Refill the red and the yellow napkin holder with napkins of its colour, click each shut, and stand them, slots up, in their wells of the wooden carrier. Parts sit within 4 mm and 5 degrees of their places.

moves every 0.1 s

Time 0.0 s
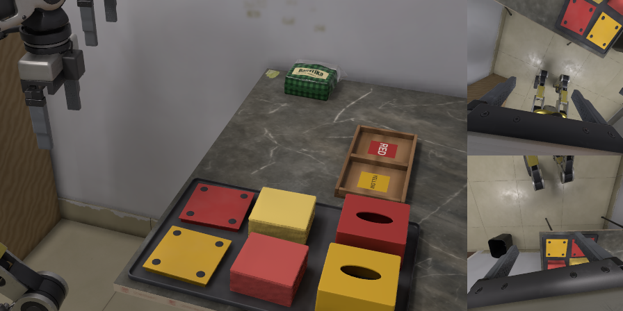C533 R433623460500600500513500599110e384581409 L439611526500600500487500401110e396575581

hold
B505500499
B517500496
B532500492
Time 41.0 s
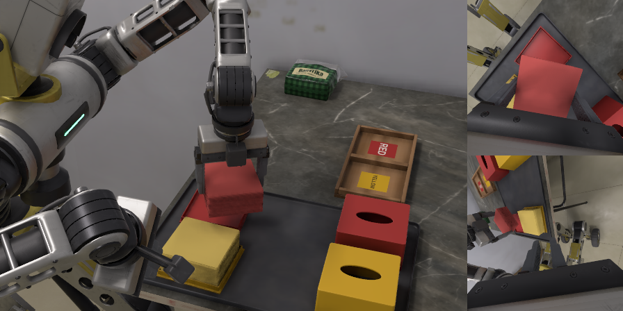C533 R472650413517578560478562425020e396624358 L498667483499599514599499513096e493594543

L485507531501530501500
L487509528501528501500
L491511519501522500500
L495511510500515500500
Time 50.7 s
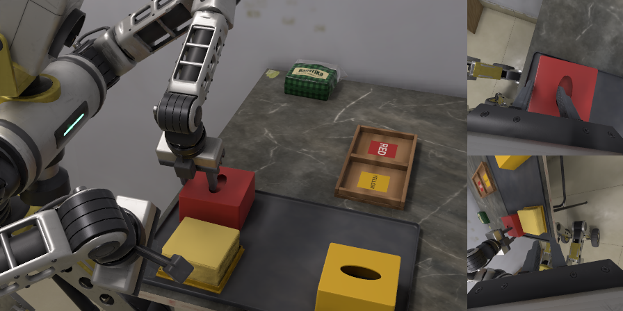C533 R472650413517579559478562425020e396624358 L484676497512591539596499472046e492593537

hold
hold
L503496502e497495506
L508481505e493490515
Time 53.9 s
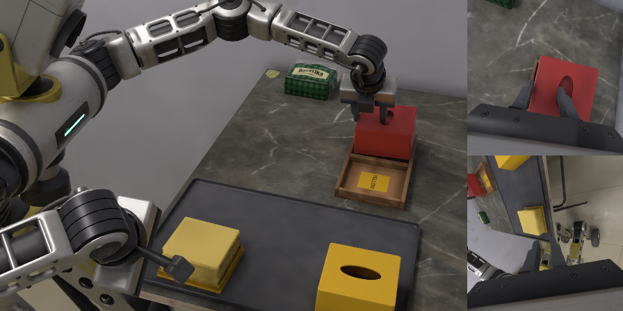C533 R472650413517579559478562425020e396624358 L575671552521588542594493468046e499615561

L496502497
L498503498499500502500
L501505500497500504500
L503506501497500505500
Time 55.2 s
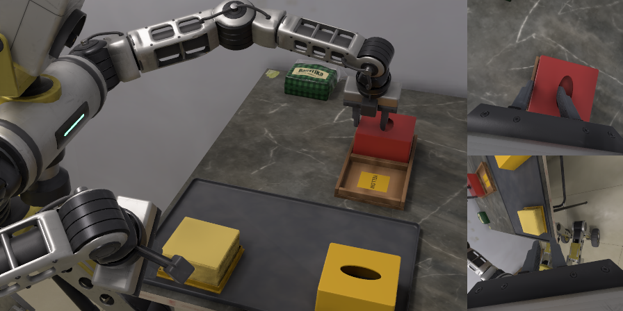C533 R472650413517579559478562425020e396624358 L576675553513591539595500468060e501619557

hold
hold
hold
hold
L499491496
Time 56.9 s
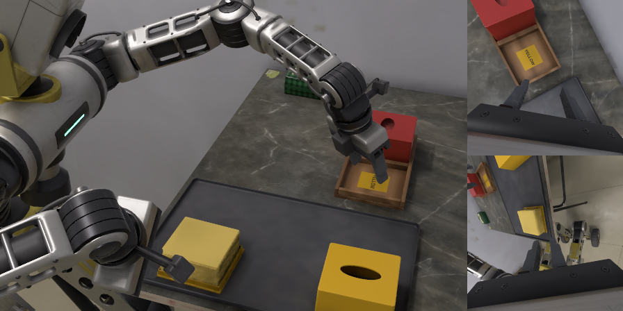C533 R472650413517579559478562425020e396624358 L564667494536591519547500412063e501611542

L489500446500525500500
L489501446500525501500
L489501445500525500500
L489501446499525500500
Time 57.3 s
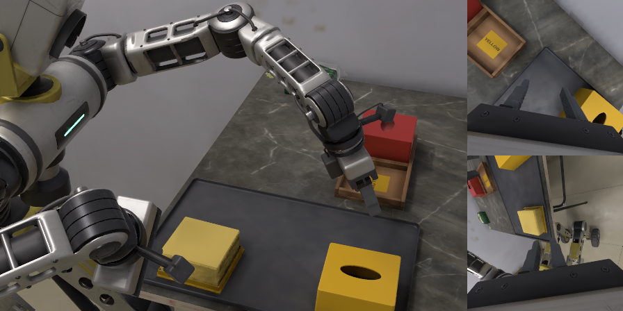C533 R472650413517579559478562425020e396624358 L559668470540591505512500401063e501612531

L489500446499525500500
L490501448500524500500
L490501451500522500500
L491500461499518500500
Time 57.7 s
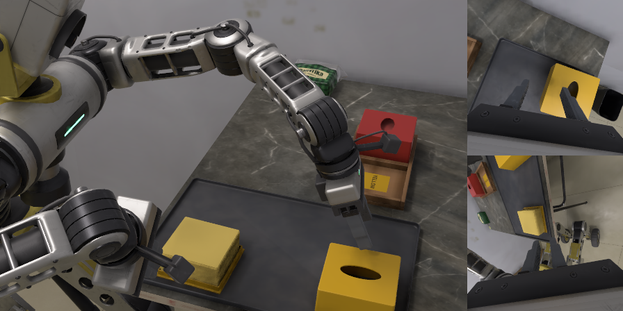C533 R472650413517579559478562425020e396624358 L554668449539592491479500402063e500615519

L493501473500513500500
L497500486500507500500
hold
hold
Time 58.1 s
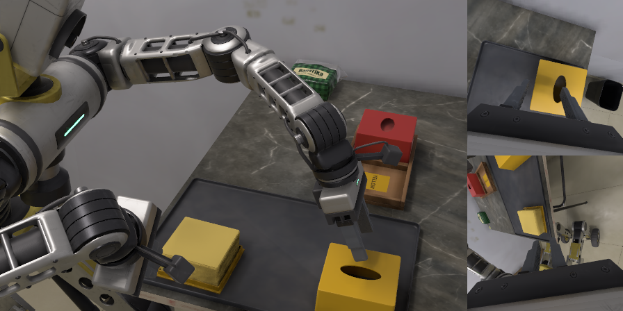C533 R472650413517579559478562425020e396624358 L553668444538592488470500405063e499617515

hold
L501511500
L502520500500499499500
L501523500
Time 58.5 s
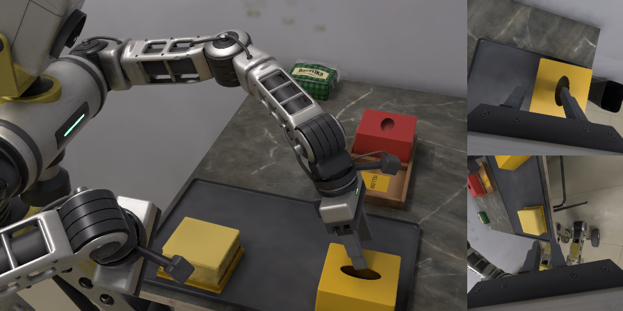C533 R472650413517579559478562425020e396624358 L553673444539591488471500404063e499619515

L500516500
L500509500
hold
L500500500
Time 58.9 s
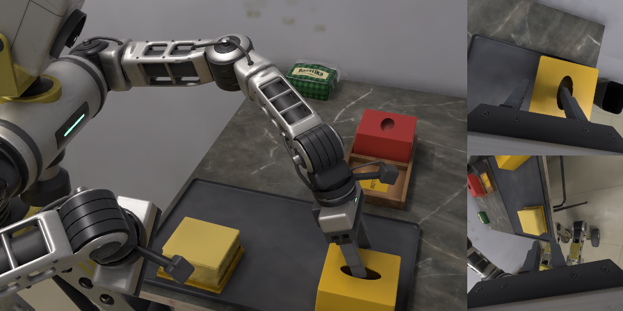C533 R472650413517579559478562425020e396624358 L553677444539591488471500404063e500621515

L500500500500500500492
hold
L500500500500500500492
hold
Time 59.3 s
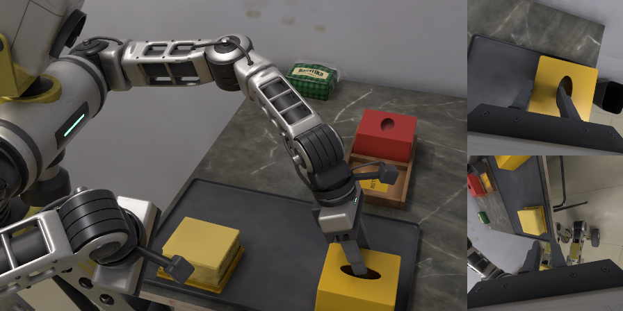C533 R472650413517579559478562425020e396624358 L553677444539591488471500404047e500621515

L500500500500500500492
hold
L500500500500500500492
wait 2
L498488501
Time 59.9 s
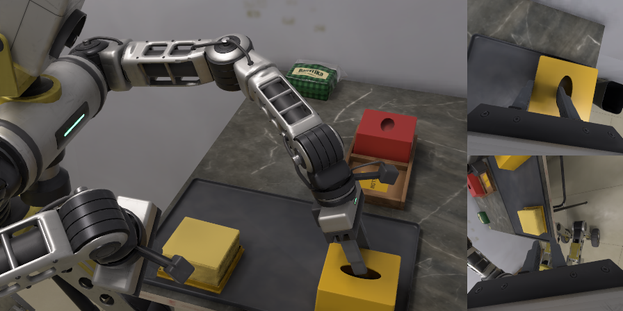C533 R472650413517579559478562425020e396624358 L553677444539591488471500404045e500621515

L494477502
L482471506
L469473510500501500500
L456478515e498471531
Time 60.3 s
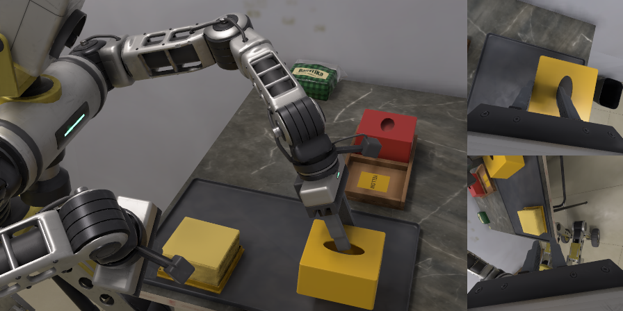C533 R472650413517579559478562425020e396624358 L544665447540591487470500405045e499613521

L446486518500502501500e496472533
L441492520500502501500
L440495520500502501500
L439496520500502501500
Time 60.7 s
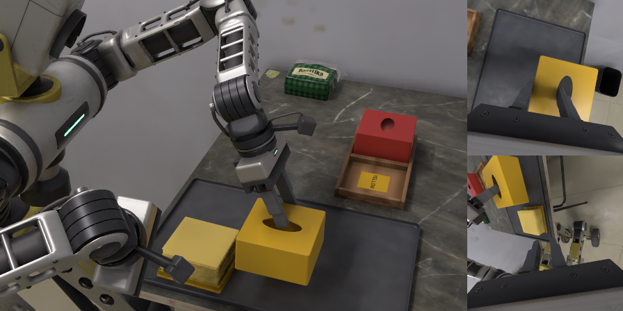C533 R472650413517578560478562425020e396625358 L519662455539591486467500406045e498603533

L439496520500502501500
L442496519500502501500
L446497518501502501500e491484508
L457498514
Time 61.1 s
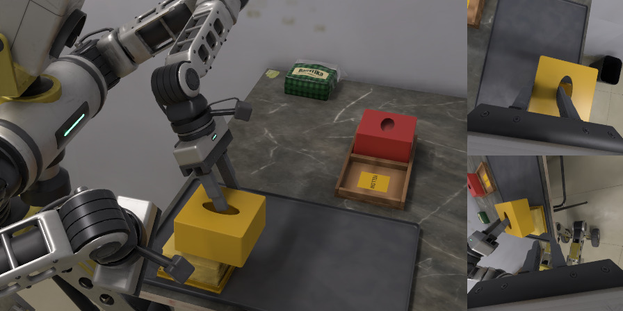C533 R472650413517579560478562425020e396624358 L498660463538591485464500407045e494596540

L469498510
L484499505
L495500502500501500500
hold
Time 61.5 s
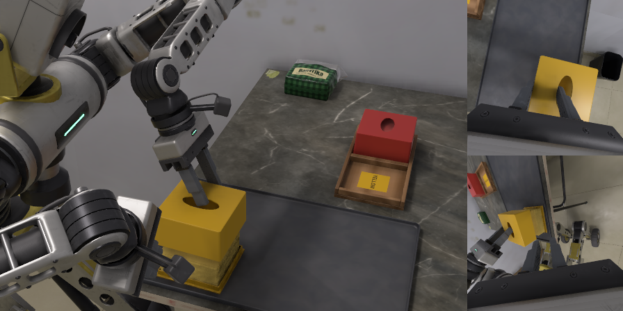C533 R472650413517579559478562425020e396624358 L490660466538591485463500407045e493594540

hold
L499508497500499501500
L498517495
L499524496
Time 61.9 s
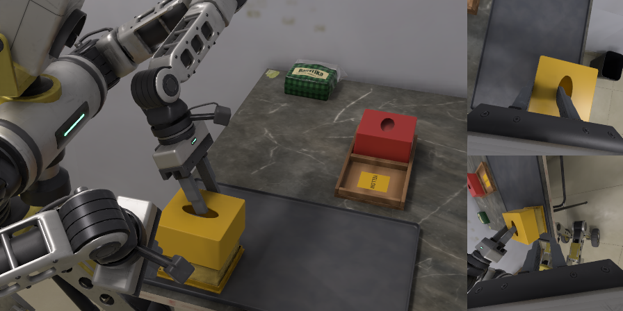C533 R472650413517579559478562425020e396624358 L490664464538592485464500407045e494595538

L499524499499500500500
L500521500
L500517500
L500514500
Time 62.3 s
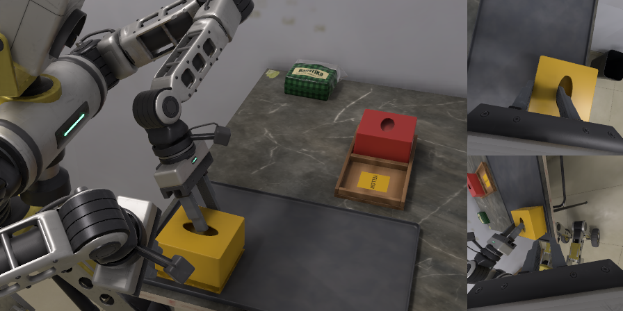C533 R472650413517579559478562425020e396624358 L490673464538591485464499407045e496599535

L500512500
L499511500e501502496
L500511500
L500511500
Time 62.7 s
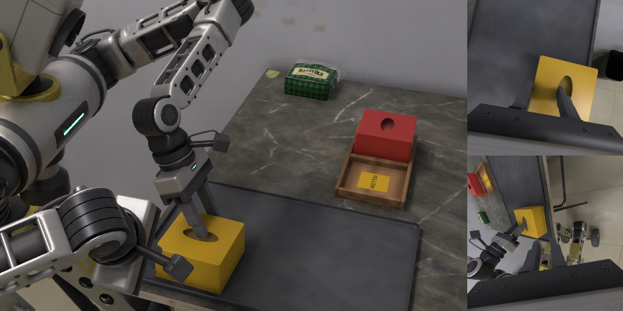C533 R472650413517579559478562425020e396624358 L490676464538591485464499407045e497600534

L500513500
hold
hold
L503497502
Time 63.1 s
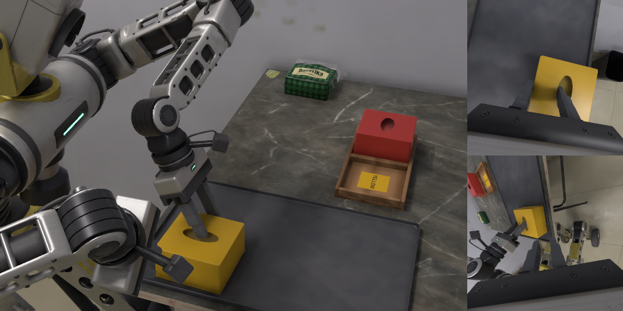C533 R472650413517579559478562425020e396624358 L490676464539591485464499407045e496600534

L507483506
L519475513500496501500
L528477521499491500500
L537485527499486501500
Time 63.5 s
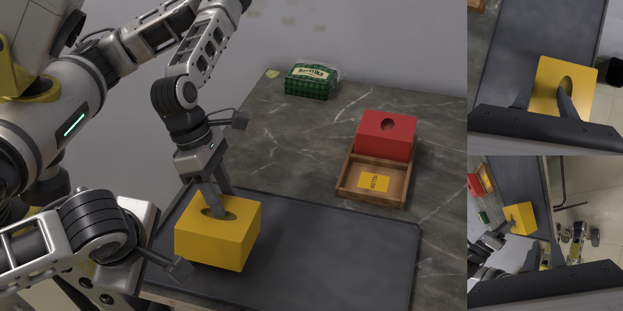C533 R472650413517579559478562425020e396624358 L499668471538592487472498404045e496598543

L541491531499481501500
L542495532500477501500e496501523
L540496531499476500500
L539496530499475500500
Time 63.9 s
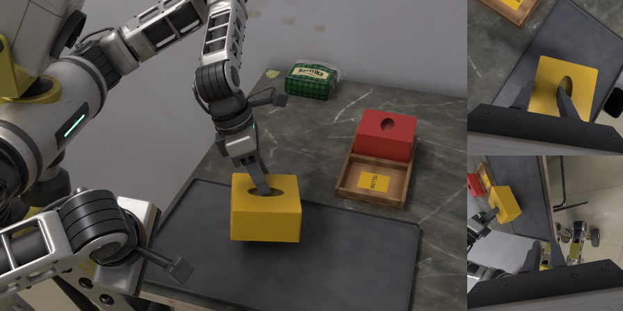C533 R472650413517579559478562425020e396625358 L516665484539592499505497400045e495600554

L539497530499474501500
L539498530499474501500
L538498530498475500500
L538497530498475500500
